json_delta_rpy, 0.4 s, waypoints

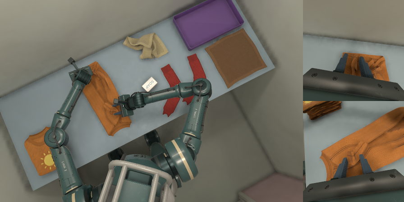R 396 -35 842, 17 66 -74, 97 -25 0, 36. L 681 51 859, 52 15 -84, -3 -98 -20, 36. Base. Camera 207 -154 2061, 12 -6 -99, -45 -89 0

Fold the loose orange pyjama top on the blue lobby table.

{"right": {"position": {"x": -5.4, "y": -21.0, "z": 24.5}, "rotation": {"roll": -4.1, "pitch": 1.1, "yaw": 2.4}}, "left": {"position": {"x": -56.1, "y": 24.7, "z": 38.8}, "rotation": {"roll": -10.0, "pitch": 7.8, "yaw": -13.8}}, "base": {"forward": 0.0, "left": -0.2, "turn_left": 0.0}}
